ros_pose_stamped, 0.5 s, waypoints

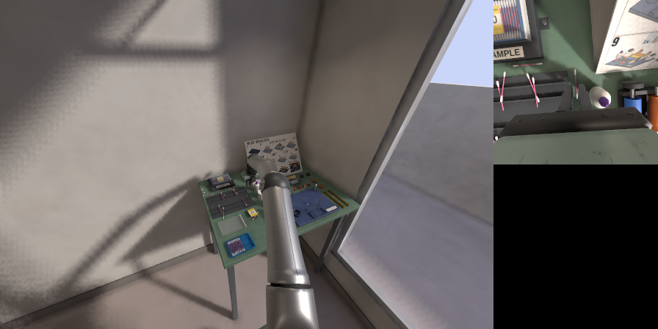R 769 -243 48, 29 -1 -96, -2 -100 0, 11. Base. Camera 14 113 719, 77 -35 -53, -41 -91 0
pose: {position: {x: 0.7689, y: -0.2434, z: 0.0476}, orientation: {x: 0.989, y: -0.012, z: 0.148, w: 0.002}}
gripper: {position: 0.0114}
base: {forward: 0.0000, left: 0.0000, turn_left: 0.000}

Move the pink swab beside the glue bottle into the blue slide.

pose: {position: {x: 0.7724, y: -0.2439, z: 0.0201}, orientation: {x: 0.989, y: -0.012, z: 0.148, w: 0.001}}
base: {forward: -0.0003, left: 0.0000, turn_left: 0.000}
